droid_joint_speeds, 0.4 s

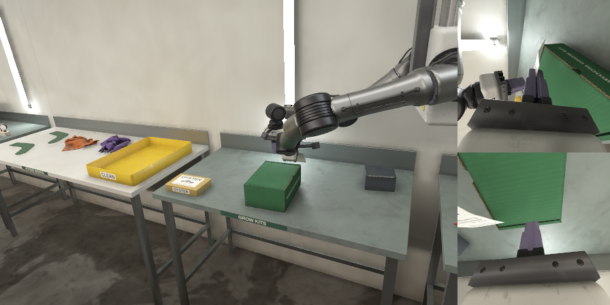R joints 47 11 -41 70 38 -100 -52, 612 -116 185, 2 4 -100, 100 -6 2, 0. L joints 81 24 -118 88 -18 19 -4, 515 -28 210, -1 -84 -54, 4 54 -84, 0. Torso joints 490. Base. Camera 300 1194 710, 36 -86 -36, -93 -35 -9

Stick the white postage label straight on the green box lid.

[0.02, -0.01, -0.08, -0.05, -0.01, -0.02, -0.14, 1.00, -0.07, -0.28, 0.10, -0.94, 0.01, 0.72, -0.05, 1.00, 0.000, 0.000, 0.000, 0.000]
